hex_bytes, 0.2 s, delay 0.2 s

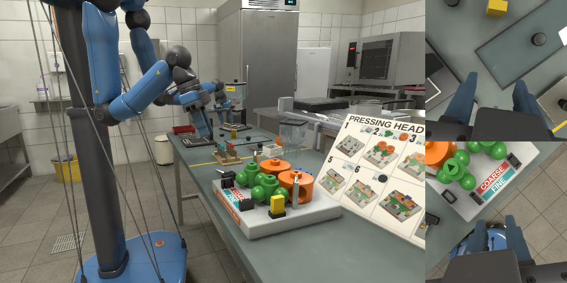R -26 175 722, 32 94 -11, -27 -3 -96, 26. L 75 292 1435, 23 95 19, 89 -13 -43, 50. Base. Camera 1208, -1 28 96, 100 3 0

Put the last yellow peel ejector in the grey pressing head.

800800800800800800B8E97D7F78BF8B58567BE76E800800800
